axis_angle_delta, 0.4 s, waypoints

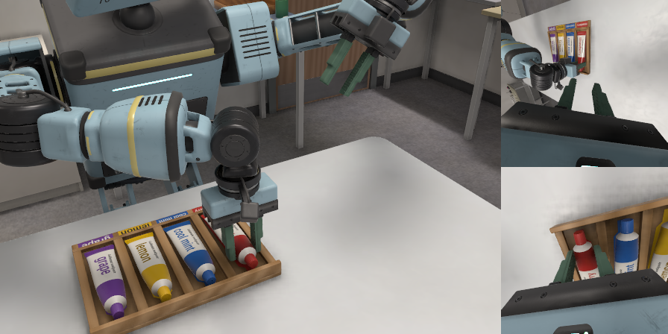R 555 22 33, 0 0 -100, -1 -100 0, 36. L 518 221 271, 0 -58 -81, 25 79 -56, 31. Base. Camera 1117 -204 553, -78 35 -51, 43 90 -5

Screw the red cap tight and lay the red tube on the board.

right position: 0.0 0.0 -0.2; rotation: 0.28 0.74 0.62 0.1; gripper: 5.2
left position: 0.0 0.0 0.0; rotation: -0.51 0.71 0.49 0.6
base: 0.0 0.0 0.0
